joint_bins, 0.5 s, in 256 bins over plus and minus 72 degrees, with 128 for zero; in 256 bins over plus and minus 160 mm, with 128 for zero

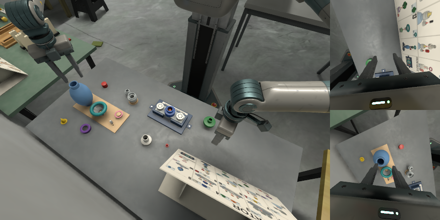R joints 75 55 -81 104 -99 88 -12, 581 -342 212, -1 1 -100, -87 50 1, 53. L joints 62 59 -85 124 -113 82 -25, 459 302 122, 0 0 -100, 100 0 0, 60. Torso joints 761. Base. Camera 767 260 713, -43 -29 -86, -53 85 -2

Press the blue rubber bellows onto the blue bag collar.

127 128 126 125 127 125 125 105 128 128 128 128 128 128 128 120 128 128 128 128
